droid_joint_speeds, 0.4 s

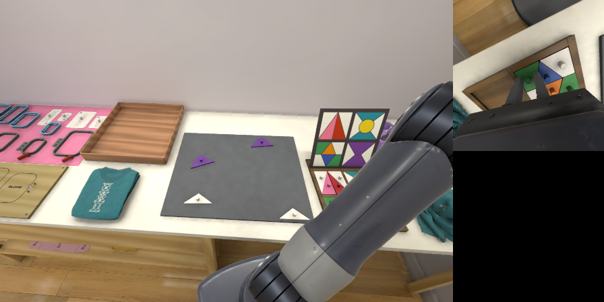R joints 71 39 99 0 42 -44, 194 -390 28, 0 -1 -100, 45 89 -1, 25. Torso joints 464. Base. Camera 17 130 690, 66 -19 -73, -28 -96 0

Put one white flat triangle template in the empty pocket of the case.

[-0.02, -0.12, 0.02, 0.00, 0.10, 0.00, 0.77, 0.000, 0.000, 0.000, 0.000]
